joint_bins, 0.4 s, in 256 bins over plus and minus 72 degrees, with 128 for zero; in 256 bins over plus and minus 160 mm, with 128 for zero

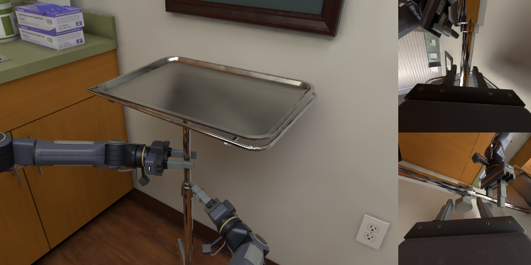R joints 26 90 34 44 50 68 -67, 685 -58 623, 29 94 16, -47 0 88, 57. L joints 30 84 63 70 23 25 -116, 690 -25 730, 46 -89 1, 89 46 0, 38. Torso joints 256. Camera 87 -476 1269, 70 49 -51, 58 -82 0

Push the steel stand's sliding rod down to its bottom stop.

135 126 127 131 126 133 128 165 139 124 129 137 127 130 128 141 128
